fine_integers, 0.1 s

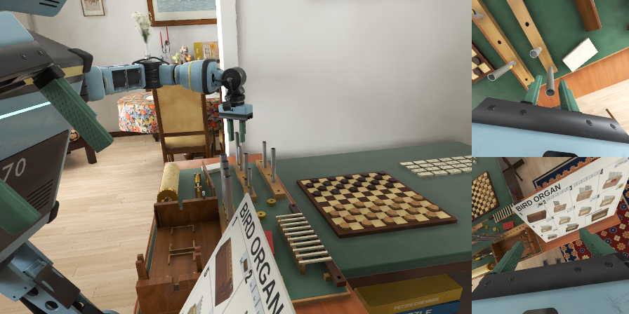R 402 -294 365, 49 11 -87, 3 -99 -11, 110. L 475 519 132, 0 -1 -100, -89 47 0, 34. Base. Camera 561 -511 453, -8 93 -36, 100 7 -5
40176,-29405,36483,-29316,42,-7698,11000,47523,51861,13183,16223,-26853,56,3420,0,0,0

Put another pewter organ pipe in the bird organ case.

40151,-29423,36484,-29316,43,-7699,11000,47524,51783,12636,16226,-26864,62,3420,-10,-5,1
